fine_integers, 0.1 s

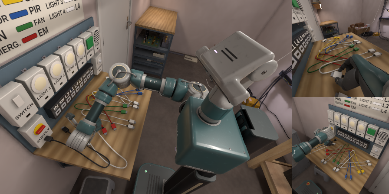R 554 -79 57, 58 -39 -71, -56 -83 0, 7, tips 15 32 124, 16 63 125, 6 44 65, -10 41 58, -21 41 53. Base. Camera 253 312 738, 3 -71 -71, -97 -19 15
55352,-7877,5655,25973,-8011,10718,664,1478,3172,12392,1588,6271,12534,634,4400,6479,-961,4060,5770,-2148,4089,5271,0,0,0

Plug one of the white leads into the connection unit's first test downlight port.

58473,-10853,9185,26937,-6150,11100,0,1925,6637,10729,2214,2814,10741,633,4450,6274,-966,4124,5685,-2097,4068,5163,-2,5,-4
